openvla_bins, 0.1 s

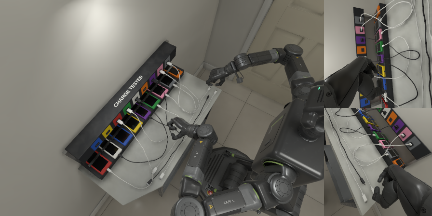R 313 -136 1166, 1 48 88, -100 -3 3, 5, tips 18 32 107, 18 62 108, 7 43 74, -10 41 66, -21 39 60. L 38 119 947, -68 49 55, 24 85 -46, 11, tips 18 -28 107, 17 -65 108, 7 -43 74, -10 -40 66, -21 -39 59. Base. Camera 1049, -1 -48 -88

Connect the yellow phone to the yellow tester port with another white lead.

127 129 133 128 133 137 14 128 128 128 128 128 128 128 128 128 128 128 128 128 128 128 122 140 124 128 121 116 29 128 128 128 128 128 128 128 128 128 128 128 128 128 128 128 128 128 128
